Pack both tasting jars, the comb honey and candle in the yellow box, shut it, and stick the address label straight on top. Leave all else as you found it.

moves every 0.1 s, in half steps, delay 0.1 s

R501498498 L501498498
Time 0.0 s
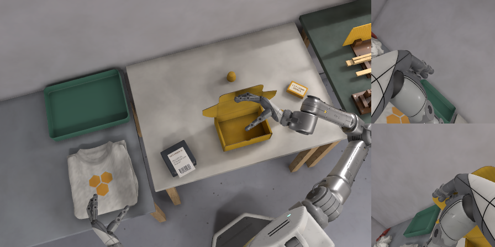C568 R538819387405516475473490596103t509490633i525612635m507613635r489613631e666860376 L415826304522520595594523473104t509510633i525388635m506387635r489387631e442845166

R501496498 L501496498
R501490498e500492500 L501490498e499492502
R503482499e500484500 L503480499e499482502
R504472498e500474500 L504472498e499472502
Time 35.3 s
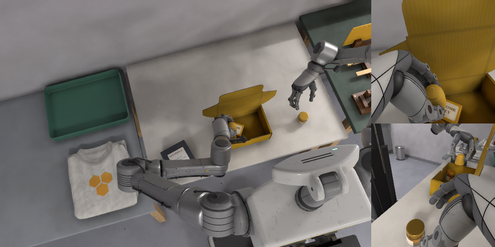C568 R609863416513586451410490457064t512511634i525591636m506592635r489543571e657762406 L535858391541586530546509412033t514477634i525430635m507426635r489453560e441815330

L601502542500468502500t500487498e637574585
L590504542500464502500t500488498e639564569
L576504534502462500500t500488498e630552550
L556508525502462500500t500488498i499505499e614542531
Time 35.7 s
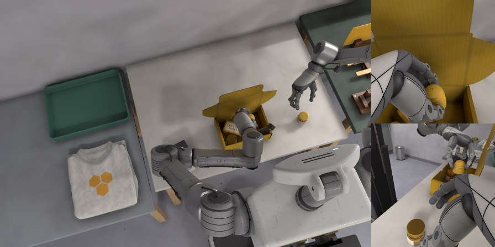C568 R610863416513586451410489457064t512511634i525591636m506592635r489543571e657762406 L553859400532586539566508426033t514477634i526430635m507426635r489453560e469828344

L533506515502470500500t500488498e580528517
L514502503500484500500t500488498
Lt500489498i499504499m500505498
Lt500491498
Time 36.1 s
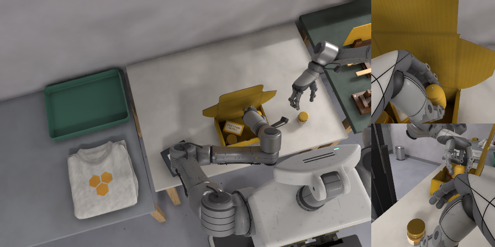C568 R610863416513586451410489457064t512511634i525591636m506592635r489543571e657762406 L557860402526586543576509436033t514477634i526430636m507426635r489453560e480832346

Lt500491498r500500501
Lt500491498m500504499
Lt500491498
R501498496 L500498500t500491499i499503499
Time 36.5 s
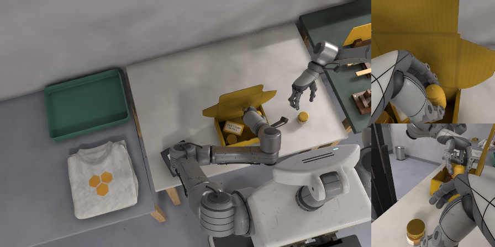C568 R610863416513586451410489457064t512511634i525591636m506592635r489543571e657762406 L557860402526586543576509436033t514477634i526430635m507426635r489453561e480832346

Lt500491499
L498498500t500491499
R499498498 Lt500491498i500504499
Lt500491498
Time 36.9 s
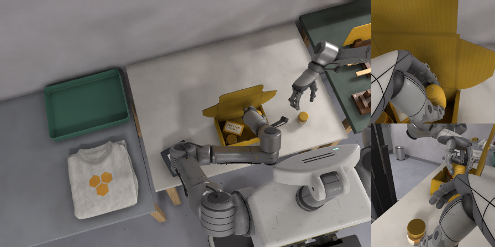C568 R610863416513586451410489457064t512511634i525591636m506592635r489543571e657762406 L557860403526586543576509436033t514477634i526429635m507426635r489453561e480832346

R499502496 L499502498t500491498
R501524482e512530495 L498524500t500491499e500500500
R504548468t500501500i500499500m500498500e523554489 L496548501t500491499e495510488
R508558463t501505500i500496500m500495500e529566485 L496566501t500491499e495516480
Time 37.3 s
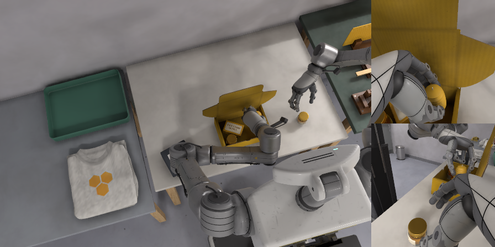C568 R610868413513586451410490457064t512511634i525591636m506592635r489543571e660767405 L557865403526586543576509436033t514477634i526429635m507426635r489453561e479833345

R511556466e527564482 L498572500t500490498m499505498e497518479
R509546471i500496500m500495500e520554485 L499564498t501489498i499505499m499506498e500514484
R506536477t501503500i500495500m500495500e511538488 L497550497t501487498
R503518486t501504500i500495500m500495500 L497536497t501488498
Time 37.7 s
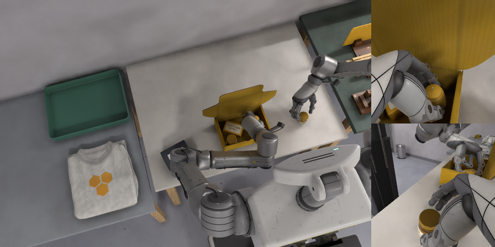C568 R612878408513586451410489457053t513516634i525586636m506585636r489543571e665777402 L557878404526586543576509436033t514477634i526430635m506426635r489453561e479836342

Ri500495500m500495500 L499528496t500491498i499504499m500505499
Rt501504500i500494500m500495500 L499514496t500497500i500501500m500502500
Rt501504500i500494500m500495500 L499504498t500501500i500499500m500499500
Rt501504500i500494500m500495500
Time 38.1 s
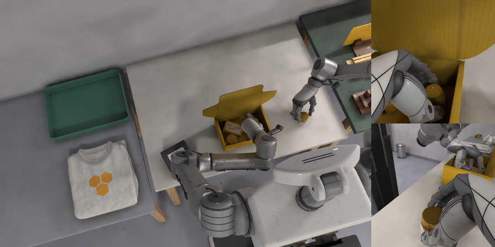C568 R613879407513586451410489457042t514521634i525578636m506579636r489543571e665778402 L557882403526586543576509436035t514478634i526429636m506425636r489453561e480838340

Rt501505500i500494500m501500500 Lt500501500i500499500
Rt501505500i500493500 Lt500501500i500499500m500499500
Rt500501499i500498499m500498499 Lt500503500i500497500m500497500
Rt500505499i500496499m500495499r500500499 Lt499506500i500492500m500493500r500501503
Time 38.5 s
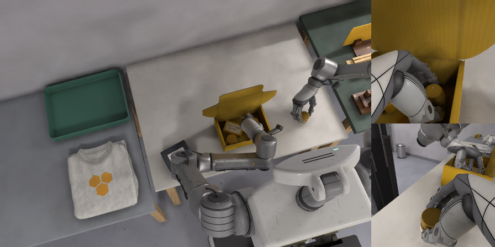C568 R613879407513586451410489457037t514523635i526575636m507579636r489543571e665778402 L557882403526586543576509436037t514479634i526427636m506424635r489453561e480838340

R499498498t501510498i499494498m500493499r500500497 Lt499505500i500490500r500501505
Rt501511498m500495499 Lt500502500r500501506
Rt501510498r500500497 Lt500498500r500501506
Rt501509499r500500497 Lr500502505
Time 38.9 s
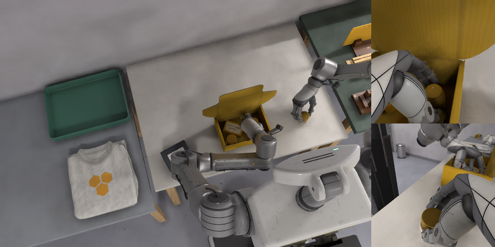C568 R613879407513586451410489457034t514524634i526574635m507575635r489543568e665778402 L557882403526586543576509436050t513483634i526417636m506417636r489455567e480838340

Rt501508499r500500497
Rt501509499r500501497 Lr500501502
hold
Rt501509498r500501497
L499494498
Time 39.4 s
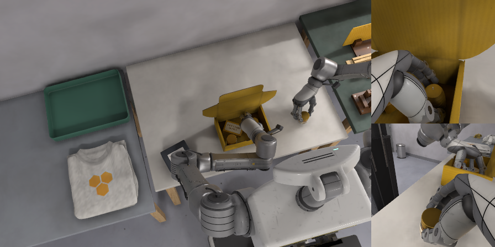C568 R613879407513586451410489457034t514524634i526574635m507575635r489544563e665778402 L557882403526586543576509436048t513482634i526417636m506417636r489457571e480838340

L499476498
Rt501509499r500501499 L499452498e494486515
L499426498e494478523
R499496498 L497414497500504500500t500497500i500503500m500502500e488474524
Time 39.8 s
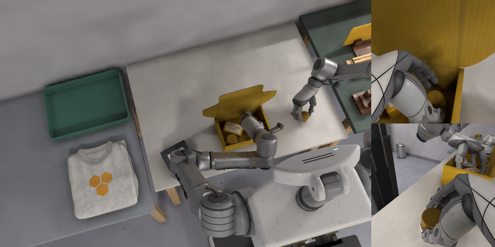C568 R613879407513586451410489457034t514524634i526574635m507575635r489545562e665778402 L557873403527586543576509436048t513482634i526417636m506417636r489457571e479835343

R499484498 L477436484501514494500t501494500i500506500m500506500e448474501
R495470497500502500500 L452468469503526488500t501491500i500509500m500509500e402468473
R482452491500512500500 L423488453503528486500m500505500e370460444
R465442483500524500500 L406492447503526486500i500506500m500505500e360450425
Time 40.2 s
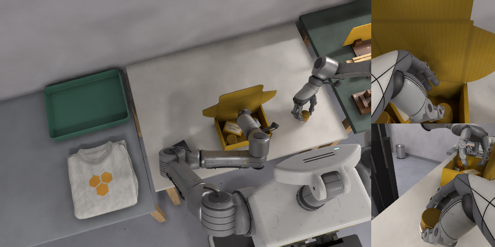C568 R612876407513586450410489459034t514523634i526574635m507575635r489545561e666776402 L551865400536584540568506427034t514475634i526424636m506424636r489457571e469831342

R445444472500530500500t501510498r500501499 L398490447503524488500t501496500i500504500m500504500e365440416
R427452463500532500500t501511498m500495499 L396488453502522490500t500496499i499503499m500503499e373428409
R417454460500532500500t501513497i499494499 L397482459502518492500t500499500i500501500m500501500e383414410
R415454462500532500500t501512498 L395476467502516492500t500499500i500501500m500501500e398404408
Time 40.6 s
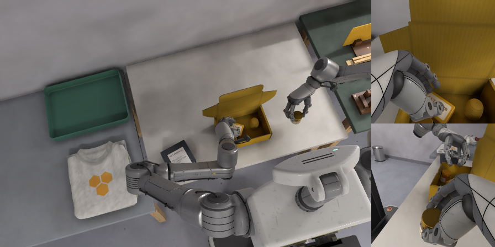C568 R599865401502586449403490479034t514524634i526574635m507575635r489546561e672768399 L531862389548580535556503417025t515470634i525430635m506429635r489457571e441819325

R412456463500532502500t501512498m499494498 L395468473502516492500t500495499i500503499m500503499r500500499e410394409
R410458465501532502500t501512498 L398460480502516492500t500499500i500501500m500501500r500500501e424388410
R408464466501532502500t501512498 L400452489502516492500i500499500e441384417
R405472469500534502500t501512497 L402446495502514492500r500500501e455384425
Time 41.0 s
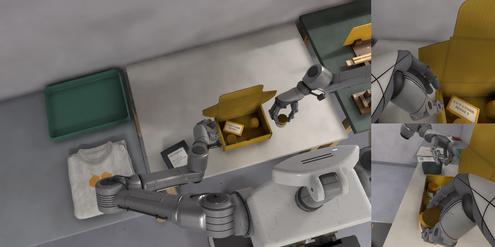C568 R578855393490586450401490504034t514524634i525574636m506575635r489546561e673763399 L507854384557577529545501410022t515468634i526431635m506430635r489457572e419792301

R402484473500532502500t501512497 L411436508501514494500e468388440
R403496475500532500500t501512497 L423426517500514494500e479400451
R416508481502534500500t500512498 L437416529500514494500e489408470
R434514485501534502500t500512498 L454410536501514494500e495416488
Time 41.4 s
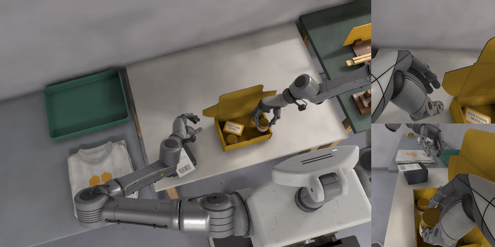C568 R558854389479586454404491526034t514524634i525574636m506575635r489546561e666768402 L490839388563574523535500406023t515469634i526430635m506430635r489457572e414770290

R463512491501524502500t500512498 L482406545503512495500e500428515
R489506495t500512498 L512410551501510494500e505440538
Rt500512498 L545426551501508496500e509460562
Rt500512498 L565448546500508498500e509480570
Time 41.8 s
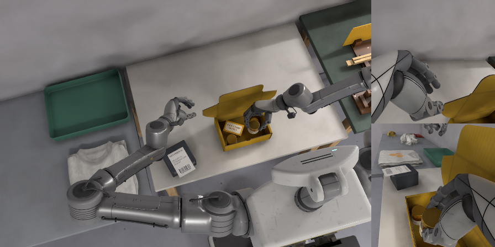C568 R553856388474586457407490536034t514524634i525574636m506575635r489546561e666773402 L491821397568571519528499404023t515469634i526430635m506430635r489457572e415757296

Rt500512498 L549472527e509492554
Rt500512498 L521488507e504496524
Rt500512498 Le502504507
Rt500512497
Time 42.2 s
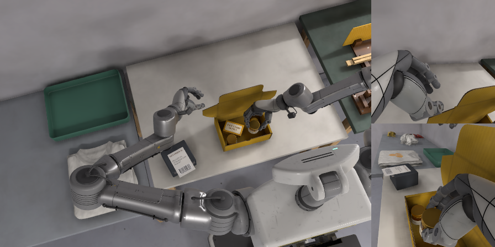C568 R553856388473586457407490536034t514524634i525574636m506575635r489546561e666774402 L497818401568571518526499403023t515469634i526430635m506430635r489457572e416756303

Rt500512497
Rt500512498m501495498
Rt500512498
Rt500512498 L504500499
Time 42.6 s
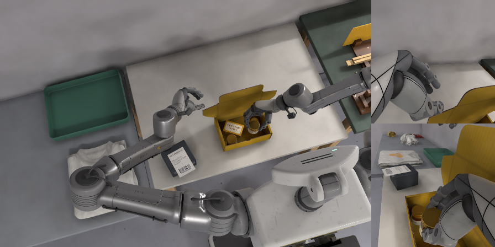C568 R553856388473586457407490536034t514524634i525574636m507575635r489546561e666774402 L497818401568571518526499403023t515469634i526430635m506430635r489457572e416756302

R502498499t500512498 L504500499
Rt500512498
Rt500512498 L502498499
Rt500512497
Rt500512497
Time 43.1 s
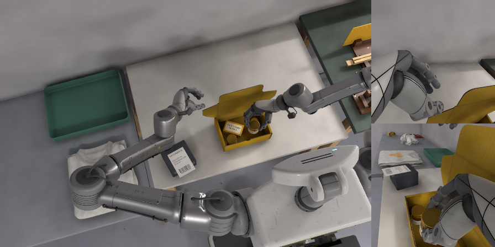C568 R553856388473586457407489536034t514524634i525574636m507575635r489546561e666774402 L498818401568571518526499403023t515469634i526430635m506430635r489457572e416757303

R500512498t500512497 L520490503
R497536497t500512498 L551480511
R497558497t500512498 L576474519e516504568
R500572500t500512498 L585474524502500500500e523502580
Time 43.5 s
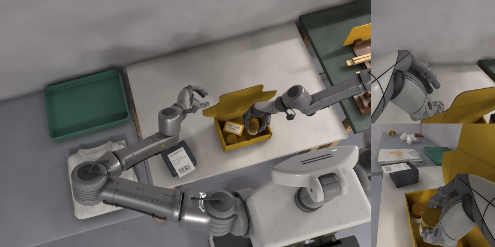C568 R552863388474586457407490536034t514524634i525574636m507575635r489546561e665780402 L506815404568571518526499403023t515469634i526430635m506430635r489457572e418757310

R502570499t500512498 L568482517
R502556499t500512498 L533490507
R501540496t500512498
R499532496t500512498
